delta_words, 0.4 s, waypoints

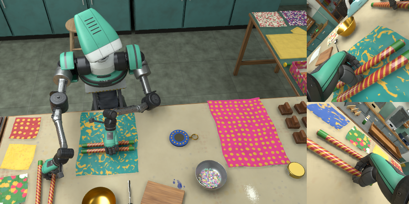R -509 1388 693, 0 100 -1, -99 0 -11, 21, tips 15 28 124, 21 64 126, 4 64 126, -13 65 122, -28 66 109. L -229 1391 864, 0 100 0, -4 0 100, 22, tips 15 -26 124, 21 -63 126, 4 -62 125, -13 -61 122, -28 -59 109. Base. Camera 2270, 1 75 66, 100 -1 0

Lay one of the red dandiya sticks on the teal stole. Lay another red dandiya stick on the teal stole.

R up 1 close 17t502523492i500486496m501494498r500494499l500492500 L right 0 open 12t500506500i500492500m500493500r500491500l500490500 B500500500
